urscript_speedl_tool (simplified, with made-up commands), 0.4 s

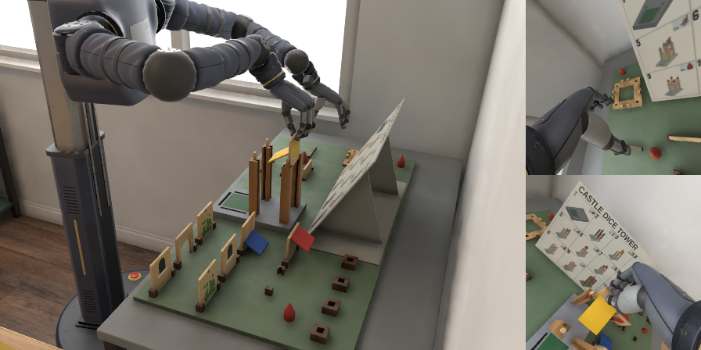R 90 525 1179, -1 100 0, 98 0 -19, 1, tips 15 41 124, 21 58 125, 5 56 125, -13 53 122, -28 55 110. L 211 650 1518, 0 100 -1, -100 0 -9, 88, tips 15 5 125, 21 -97 127, 4 -99 125, -12 -100 122, -28 -100 105. Base. Camera 784, 1 48 88, 100 -2 0

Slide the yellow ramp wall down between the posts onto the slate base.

right: speedl(in_tool([0.000, 0.000, 0.119, 0.00, -0.01, 0.01]), a=5)
right: rq_move(255)
right: set_thumb([0.000, 0.000, 0.000])
right: set_index([0.000, 0.000, 0.000])
right: set_middle([0.000, 0.000, 0.000])
right: set_ring([0.000, 0.000, 0.000])
right: set_little([0.000, 0.000, 0.000])
left: speedl(in_tool([0.000, 0.000, 0.000, 0.00, 0.00, 0.00]), a=5)
left: rq_move(20)
left: set_thumb([0.000, 0.000, 0.000])
left: set_index([0.000, 0.000, 0.000])
left: set_middle([0.000, 0.000, 0.000])
left: set_ring([0.000, 0.000, 0.000])
left: set_little([0.000, 0.000, 0.000])
set_base([0.000, 0.000, 0.000])
